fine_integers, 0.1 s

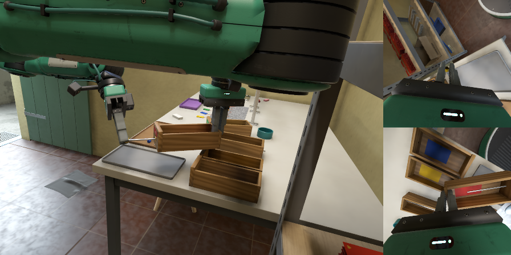R 499 -500 121, -1 0 -100, -65 76 0, 6. L 349 -303 100, -37 -54 -75, 57 51 -65, 11. Camera -102 -657 358, 87 34 -36, 39 -92 9
49877,-50017,12134,10858,-29389,19,631,34932,-30272,10027,-10817,-25974,10311,1059

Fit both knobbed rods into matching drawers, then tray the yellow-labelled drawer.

49871,-50019,12167,10845,-29388,-19,31,32526,-27504,10034,-10846,-25935,10309,41
